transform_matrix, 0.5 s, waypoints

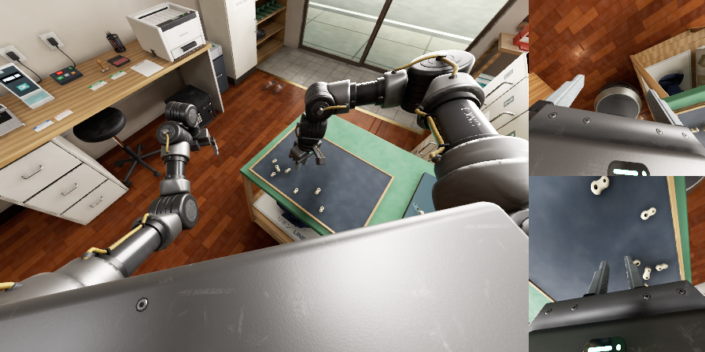R 483 -237 70, 0 0 -100, -44 90 0, 29. L 614 154 70, 0 0 -100, 0 -100 0, 110. Base. Camera 117 -13 662, 50 -10 -86, -20 -98 0
right matrix: -0.900 -0.436 -0.004 0.483 -0.436 0.900 -0.003 -0.237 0.005 -0.001 -1.000 0.070; gripper: 0.029
left matrix: 1.000 0.000 0.000 0.614 0.000 -1.000 0.001 0.154 0.000 -0.001 -1.000 0.070; gripper: 0.110
base: 0.000 0.000 0.000

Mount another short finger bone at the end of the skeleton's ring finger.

right matrix: -0.982 -0.189 0.002 0.523 -0.189 0.982 -0.005 -0.154 -0.001 -0.005 -1.000 0.046
left matrix: 1.000 0.000 0.000 0.614 0.000 -1.000 0.000 0.154 0.000 0.000 -1.000 0.070
